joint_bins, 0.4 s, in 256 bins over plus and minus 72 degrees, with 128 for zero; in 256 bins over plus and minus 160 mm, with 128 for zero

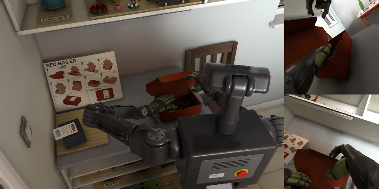R joints 31 34 -44 127 -7 -42 63, 503 -30 997, 65 51 -56, 59 11 80, 47, tips 15 14 125, 24 79 126, 6 74 125, -10 40 67, -22 39 60. L joints 82 50 -119 103 118 10 -39, 499 98 796, 29 -37 -88, -55 69 -47, 29, tips 56 -104 74, 27 -143 97, 4 -153 102, -17 -145 97, -40 -124 84. Torso joints 364. Base. Camera -445 299 1794, 75 -6 -66, -11 -99 -3

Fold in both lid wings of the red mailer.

140 165 129 129 183 148 135 131 128 128 128 128 128 128 128 131 128 128 128 128 128 128 128 128 128 128 128 128 128 128 77 127 128 128 128 128 128 128 128 128 128 128 128 128 128 128 128 128 128 128
